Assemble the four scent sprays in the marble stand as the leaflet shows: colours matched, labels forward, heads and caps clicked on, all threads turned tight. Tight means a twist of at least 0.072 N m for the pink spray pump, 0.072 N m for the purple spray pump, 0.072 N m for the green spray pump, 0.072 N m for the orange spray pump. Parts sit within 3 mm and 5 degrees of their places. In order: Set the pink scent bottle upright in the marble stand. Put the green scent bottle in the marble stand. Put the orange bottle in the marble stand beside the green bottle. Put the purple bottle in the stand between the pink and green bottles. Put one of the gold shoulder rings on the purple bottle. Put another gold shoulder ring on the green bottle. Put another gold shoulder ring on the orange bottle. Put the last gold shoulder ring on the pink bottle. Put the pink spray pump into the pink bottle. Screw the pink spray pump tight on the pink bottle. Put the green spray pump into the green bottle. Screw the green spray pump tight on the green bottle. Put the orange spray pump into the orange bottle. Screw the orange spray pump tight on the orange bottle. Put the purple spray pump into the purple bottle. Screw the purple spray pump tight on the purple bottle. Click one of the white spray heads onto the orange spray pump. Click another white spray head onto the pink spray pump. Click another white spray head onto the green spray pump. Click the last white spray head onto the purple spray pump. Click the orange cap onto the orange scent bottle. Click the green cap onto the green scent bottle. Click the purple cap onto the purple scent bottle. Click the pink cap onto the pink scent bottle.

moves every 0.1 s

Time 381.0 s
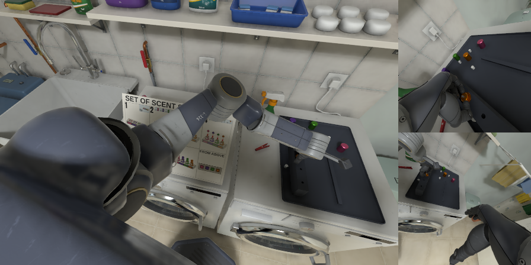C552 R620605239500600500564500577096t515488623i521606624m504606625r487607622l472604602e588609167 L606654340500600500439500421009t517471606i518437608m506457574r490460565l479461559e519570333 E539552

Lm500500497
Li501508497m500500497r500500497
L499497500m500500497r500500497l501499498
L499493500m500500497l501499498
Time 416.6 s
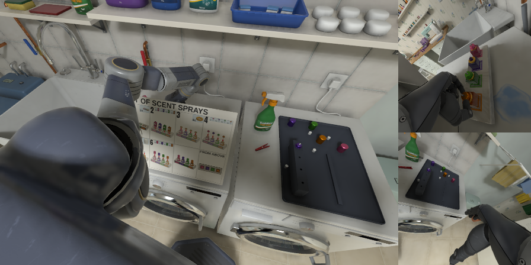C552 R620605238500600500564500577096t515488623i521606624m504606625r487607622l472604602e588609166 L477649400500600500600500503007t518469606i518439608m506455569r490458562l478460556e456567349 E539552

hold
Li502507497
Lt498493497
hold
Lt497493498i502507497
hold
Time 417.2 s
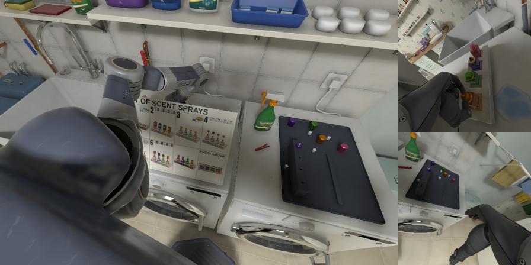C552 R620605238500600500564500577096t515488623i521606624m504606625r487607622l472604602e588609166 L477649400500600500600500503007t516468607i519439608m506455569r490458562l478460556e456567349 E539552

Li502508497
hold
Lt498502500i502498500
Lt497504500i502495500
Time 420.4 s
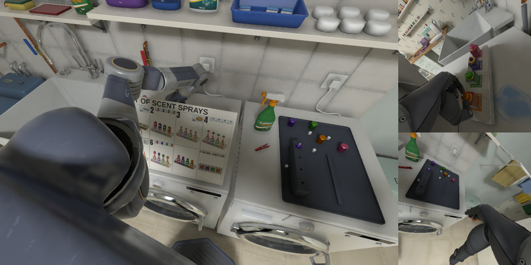C552 R620605238500600500564500577096t515488623i521606624m504606625r487607622l472604602e588609166 L477649400500600500600500503008t518469606i518439608m506455569r490458562l478460556e456567349 E539552

hold
hold
Lt499494497
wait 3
Lt499494498
hold
Lt501494497i501506497
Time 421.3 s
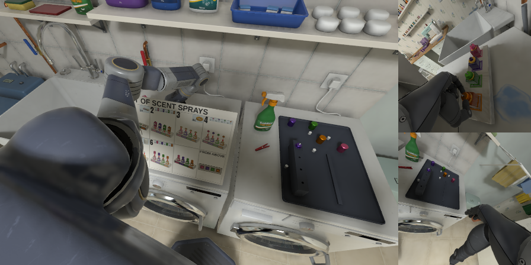C552 R620605239500600500564500577096t515488623i521606624m504606625r487607622l472604602e588609166 L477649400500600500600500503007t517469607i518439608m506455569r490458562l478460556e456567349 E539552

Lt501497498i500502498
Lt500502500i499497500
Lt500505500i499494500
hold
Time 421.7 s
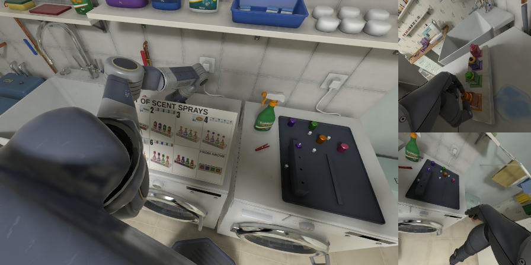C552 R620605238500600500564500577096t515488623i521606624m504606625r487607622l472604602e588609166 L477649400500600500600500503012t518472606i517435608m506455569r490458562l478460556e456567349 E539552

hold
hold
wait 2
Li500499500m500501504r500500502l500500501
Lt500501500r500502504l500500502
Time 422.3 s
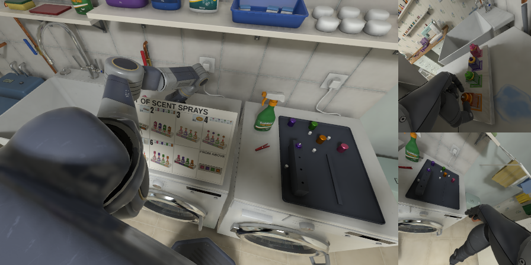C552 R620605238500600500564500577096t515488623i521606624m504606625r487607622l472604602e588609166 L477649400500600500600500503015t518474606i517433608m506455570r490458563l478460556e456567349 E539552

Lm500501504
L500499499t499501500r499501501l500500502
L501499500r499500500
L502499500l500501501
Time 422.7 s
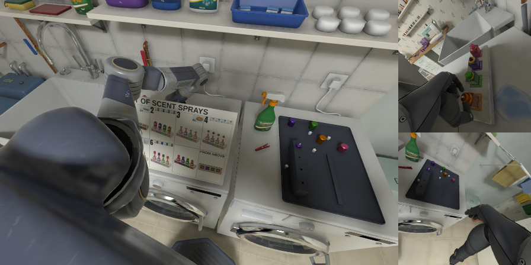C552 R620605238500600500564500577096t515488623i521606624m504606625r487607622l472604602e589609166 L478649401500600500600500503016t517475606i517432608m506456574r490460566l478460559e457567349 E539552

L501499499
hold
Ll501501501
Lt500498500i500502500
Lt501495500i501505500
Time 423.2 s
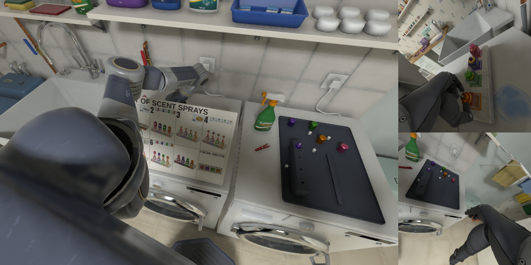C552 R620605238500600500564500577096t515488623i521606624m504606625r487607622l472604602e589609166 L478649401500600500600500503014t517474606i517433608m506456574r490460566l479461560e457567349 E539552

Li501505500
Li500505500
Lt500498500i500505500
Lt499503500i500505500
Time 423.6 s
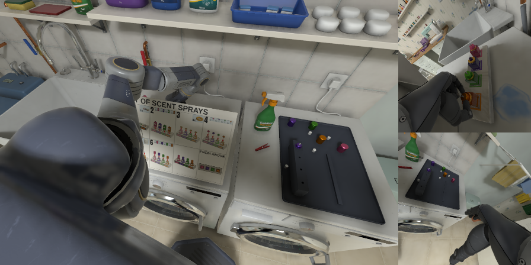C552 R620605238500600500564500577096t515488623i521606624m504606625r487607622l472604602e588609166 L478649401500600500600500503008t518470607i518438609m506456574r490460566l479461560e457567349 E539552

Lt500497498i501505497l500500499
Lt501489494i502511493m500500497r500500497l501500498
Lt502481490i503515489l501500497
Lt502482491i504516490m500500497
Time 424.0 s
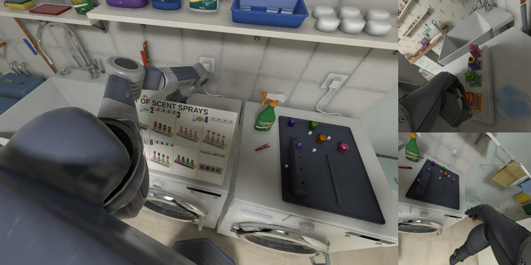C552 R620605238500600500564500577096t515488623i521606624m504606625r487607622l472604602e589609166 L478649401500600500600500503007t518469606i520439608m506456571r490460563l479461557e457567349 E539552

Lt502480490i503519489m500500497r500500497l501500497
L500499499500504500500m500500497
L499500499500511500500m500500497r500500497l501500498e495493500
L499500499501515500500i504520487m500500497r500499497l500500498
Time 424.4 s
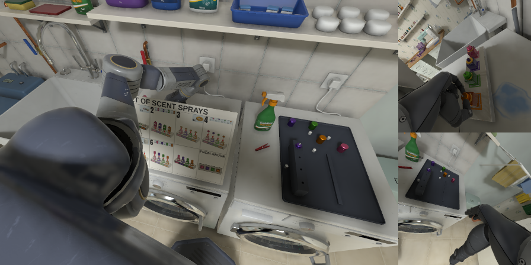C552 R620605239500600500564500577096t515488623i521606624m504606625r487607622l472604602e589609166 L478649401500600500600500493006t519469606i519439608m507456568r490460561l479461555e456566349 E539552

L499500499500516499500
L499500500500516499500m500500497r500499497l500499498
L499500500500516500500
L500500500500517500500i504519488m500500497r500499498
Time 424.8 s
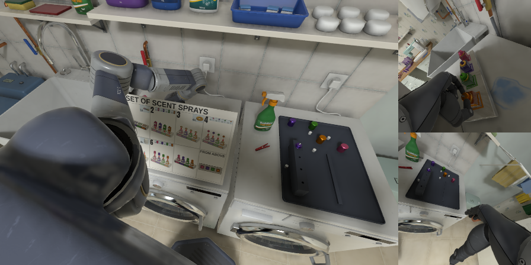C552 R620605239500600500564500577096t515488623i521606624m504606625r487607622l472604602e589609167 L478649401500600500595500469006t521469606i518439608m507456565r490459558l479460552e451563348 E539552

L500500500500516500500t499481489m500499498l500499499
L500500500500511500500e494493498
L500500500500505500500
Lt497481489i504520487r500499499l500499499
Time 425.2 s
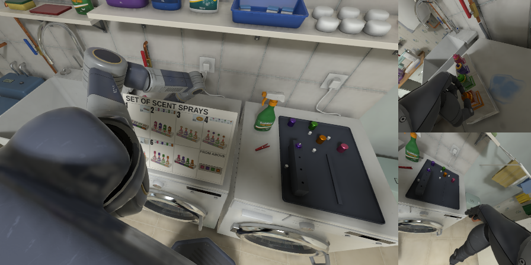C552 R620605239500600500564500577096t515488623i521606624m504606625r487607622l472604602e589609167 L478649401500600500590500457006t522468606i518439608m507455563r490459557l478459552e448561347 E539552

hold
hold
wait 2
Lt498488494i502514492
Lt499497499i500504499
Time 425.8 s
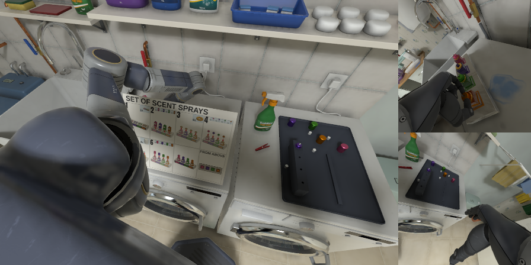C552 R620605239500600500564500577096t515488623i521606624m504606625r487607622l472604602e589609167 L478649401500600500590500457006t522468607i518439608m507455563r490458556l478458551e448561347 E539552

Lt500501500i500499500
Lt500503500i500497500
Lt500504501i500496500
Lt500505501i500494500m500500501r500500501l500500501
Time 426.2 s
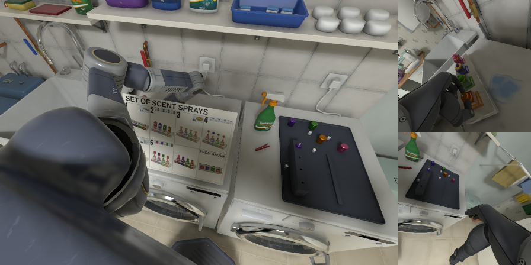C552 R620605239500600500564500577096t515488623i521606624m504606625r487607622l472604602e589609166 L478649401500600500590500457011t522471607i518436608m507455563r490458556l478458551e448561347 E539552

Lt497506500i499491499m500501505r500500503l500501504
Lt496504500m500500506r500501504l500501503
Lt496502499i499497499m500500506r500502507l501502505
Lm500500506l500500503
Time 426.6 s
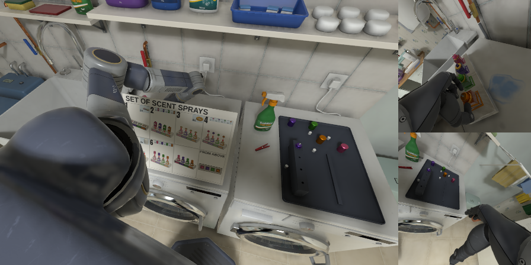C552 R620605238500600500564500577096t515488623i521606624m504606625r487607622l472604602e589609166 L478649401500600500590500456020t518477607i517428607m507455569r490459561l478460555e448561347 E539552

Li500501500m500501505r500500504l500500503
Lr500500502l500500502
Li500501500r500500502l501501503
hold
Lm500500501
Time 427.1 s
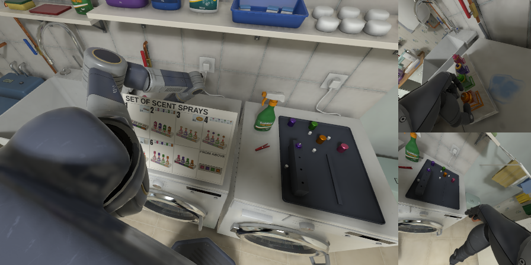C552 R620605239500600500564500577096t515488623i521606624m504606625r487607622l472604602e589609166 L478649401500600500590500457019t517477606i517430607m507456574r490460566l479461560e448561347 E539552

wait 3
L499498499
L499493499
L500486499
L504477498501502500500
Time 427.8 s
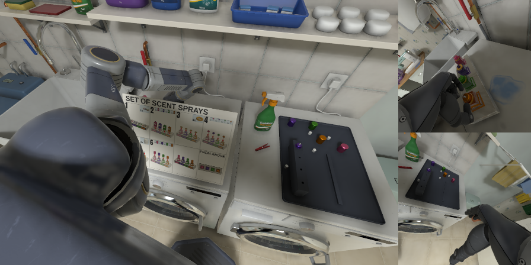C552 R620605238500600500564500577096t515488623i521606624m504606625r487607622l472604602e589609166 L478646401500600500590500456019t517477606i517430607m507456574r490460566l479461560e447559346 E539552

L510470497501505500500
L520465494500509500500e501477499
L530463490499512500500e506475500
L538465488500515500500e510478501
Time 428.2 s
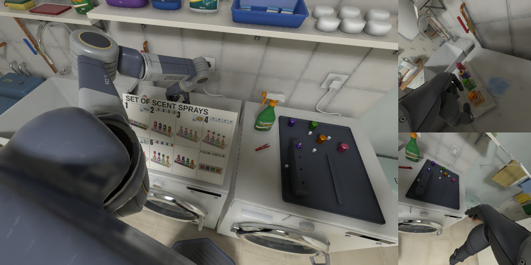C552 R620605239500600500564500577096t515488623i521606624m504606625r487607622l472604602e589609166 L486631398500600500584500446019t517477606i517430607m507456575r490460566l479461560e447550346 E539552

L542470487500517500500e514482502
L544476485500518500500e514486502
L545480482500519500500e517490503
L546484480500519500500
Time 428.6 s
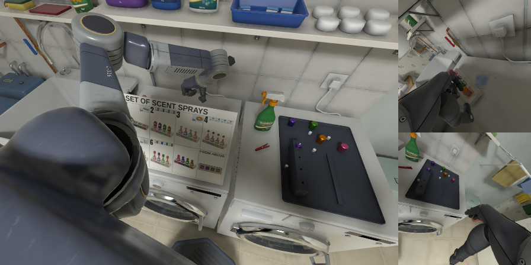C552 R620605239500600500564500577096t515488623i521606624m504606625r487607622l472604602e589609166 L505620392500600501566501425019t517477606i517430607m507456575r490460566l479461560e453543347 E539552

L547486479500518500500e517504505
L547489478499517500500
L546491478499517500500
L547492477500518499500
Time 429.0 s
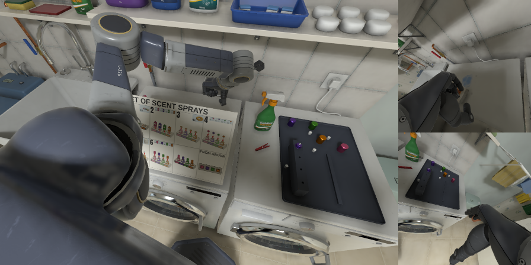C552 R620605239500600500564500577096t515488623i521606624m504606625r487607622l472604602e589609166 L526615383499600500544500410019t517477606i517430607m507456575r490460566l479461560e462544349 E539552

L547493476500518499500e528498502
L547495476500517500500e531497501
L547496477500517500500e532500500
L547498477500518499500e531503499
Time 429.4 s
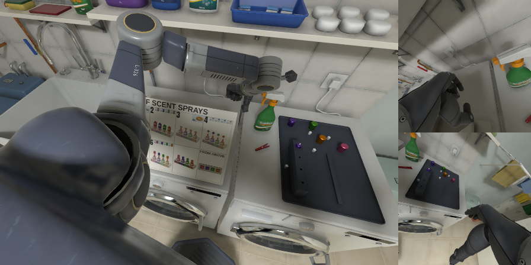C552 R620605239500600500564500577096t515488623i521606624m504606625r487607622l472604602e588609167 L547613372499600500518500402019t517477606i517430607m507456575r490460566l479461560e475544349 E539552

L547500478500518499500e531505498
L547503479500518500500e532508497
L548506480500518500500e533508495
L547510482500518499500e531510494
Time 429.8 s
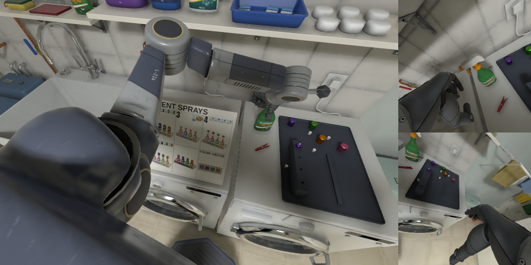C552 R620605238500600500564500577096t515488623i521606624m504606625r487607622l472604602e588609166 L569615363499600500491500400019t517477606i517430607m507456575r490460566l479461560e490547348 E539552

L546513484500518499500e530513493
L545518486500518499500e529517492
L545522489501518499500e530520490
L543527491501518499500e530520488
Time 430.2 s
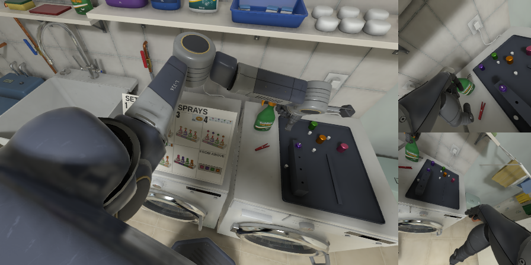C552 R620605238500600500564500577096t515488623i521606624m504606625r487607622l472604602e588609167 L589622357500600500464500407019t517477606i517430607m507456575r490460566l479461560e503553344 E539552

L540530493500517499500
L536531494500515499500
L530531495500512499500
L521529496500509499500
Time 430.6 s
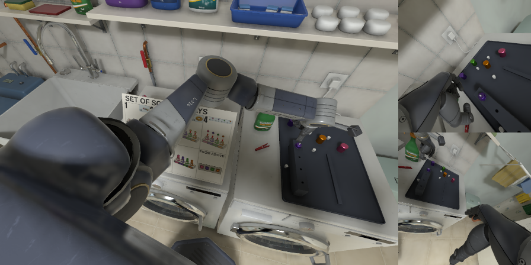C552 R620605238500600500564500577096t515488623i521606624m504606625r487607622l472604602e588609166 L606636353499600500443500418019t517477606i517430607m507456575r490460566l479461560e514563337 E539552

L513524498500506499500
L506517499
L501510500501501499500
L498504501
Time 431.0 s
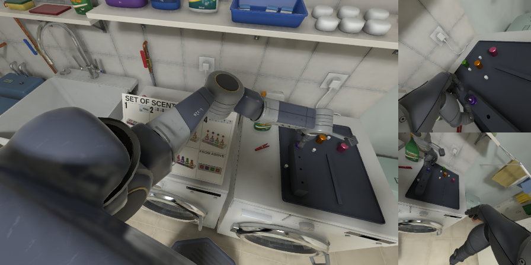C552 R620605238500600500564500577096t515488623i521606624m504606625r487607622l472604602e588609167 L610644353500600500439500421019t517477606i517430607m507456575r490460566l479461560e517569334 E539552

L498501501
hold
hold
hold
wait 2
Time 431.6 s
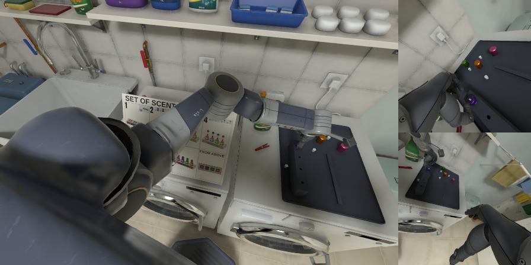C552 R620605238500600500564500577096t515488623i521606624m504606625r487607622l472604602e588609167 L610645353500600501439501421019t517477606i517430607m507456575r490460566l479461560e517570334 E539552

Le501497499
L497499500
hold
L498499500
